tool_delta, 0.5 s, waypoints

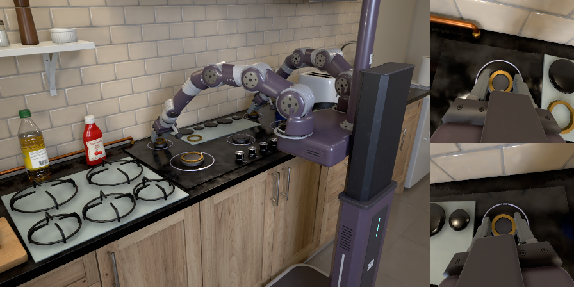R 209 570 1901, -47 78 42, 67 0 74, 52. L -275 569 1481, -40 77 50, 78 0 63, 52. Base. Camera 1523, -1 38 93, 100 2 0

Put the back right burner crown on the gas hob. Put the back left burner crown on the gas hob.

R499501502500487500515 L500501503501486500515 B500500500
